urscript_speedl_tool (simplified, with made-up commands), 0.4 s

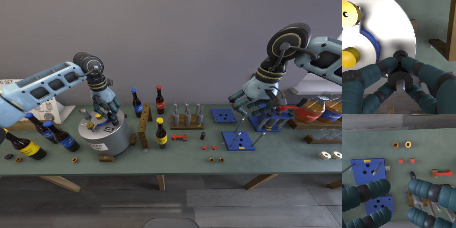R 259 299 302, 0 100 0, -100 0 2, 16, tips 18 -16 109, 19 17 109, -19 16 109, -19 -16 109. L -274 388 390, -2 100 -3, 100 1 -9, 3, tips 19 10 130, 19 -9 130, -19 -13 130, -19 16 131. Base. Head 0 45. Camera 1371, 0 71 71, 100 0 0

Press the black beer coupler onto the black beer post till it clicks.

right: speedl(in_tool([-0.001, 0.001, 0.000, 0.00, 0.00, 0.00]), a=5)
right: rq_move(216)
right: set_thumb([0.000, 0.000, 0.000])
right: set_index([0.000, 0.000, 0.000])
right: set_middle([0.000, 0.000, 0.000])
right: set_ring([0.000, 0.000, 0.000])
left: speedl(in_tool([0.000, -0.001, 0.000, 0.00, 0.00, 0.00]), a=5)
left: rq_move(172)
left: set_thumb([-0.002, 0.033, 0.002])
left: set_index([0.000, -0.031, 0.003])
left: set_middle([0.000, -0.023, 0.002])
left: set_ring([0.000, 0.031, 0.000])
set_base([0.000, 0.000, 0.000])
set_head([0.00, 0.00])
